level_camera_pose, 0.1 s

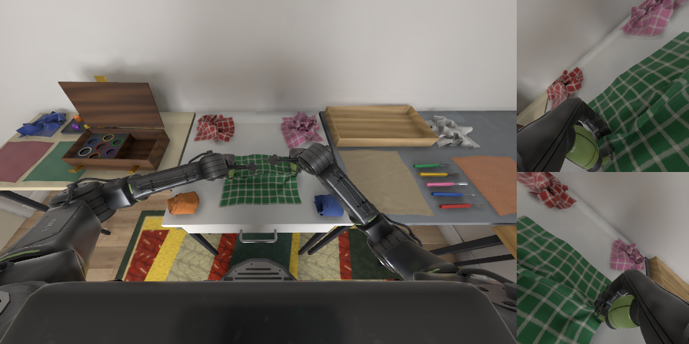R 128 531 376, 1 100 -1, 0 1 100, 0, tips 15 41 125, 21 52 126, 4 50 126, -13 46 122, -28 49 109. L -103 567 381, 0 100 0, -1 0 -100, 14, tips 15 -22 124, 21 -51 125, 4 -51 125, -13 -47 122, -28 -50 109. Base. Head 0 55. Camera 1362, 0 82 57, 100 0 0
R532633344501600499500501600000t500500500i500500500m500500500r500500500l500500500 L474642345500600500499500400014t500500500i500500500m500500500r500500500l500500500 B500500500 E500500

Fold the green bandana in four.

Rt502519493i499489496m500494497r500501500 L474643345500600500499500400012t500501500i501504499m500504500r500499500 E499500
